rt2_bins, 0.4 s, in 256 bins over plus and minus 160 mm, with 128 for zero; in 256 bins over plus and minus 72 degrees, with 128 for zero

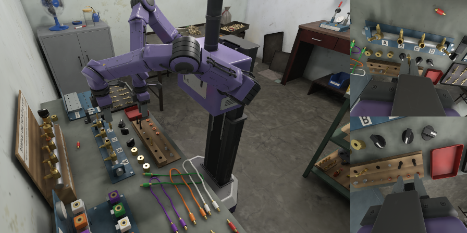R 372 -71 944, 1 0 -100, 1 -100 0, 30. L 544 -15 1009, -2 0 -100, 1 -100 0, 6. Base. Camera 629 733 1548, -38 -70 -61, -88 48 -1

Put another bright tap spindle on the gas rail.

0 115 132 107 128 128 128 174 143 108 119 128 128 128 255 128 128 128
